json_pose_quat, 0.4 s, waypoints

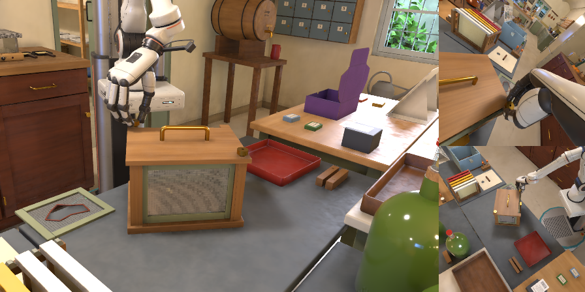R 581 -155 947, 0 1 -100, 33 -94 -1, 19, tips 22 47 176, 30 88 178, 5 86 177, -18 83 173, -39 87 155. Base. Camera 1534 -450 1282, -79 48 -38, 49 87 8
{"arm": {"position": [0.581, -0.155, 0.947], "rotation": [0.006, -0.986, -0.168, 0.001], "gripper": 0.019, "thumb": [0.022, 0.047, 0.176], "index": [0.030, 0.088, 0.178], "middle": [0.005, 0.086, 0.177], "ring": [-0.018, 0.083, 0.173], "little": [-0.039, 0.087, 0.155]}, "base": [0.000, 0.000, 0.000]}

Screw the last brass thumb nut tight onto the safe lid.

{"arm": {"position": [0.584, -0.157, 0.946], "rotation": [0.006, -0.971, 0.241, 0.008], "gripper": 0.004, "thumb": [0.023, 0.062, 0.171], "index": [0.030, 0.079, 0.175], "middle": [0.006, 0.084, 0.176]}}
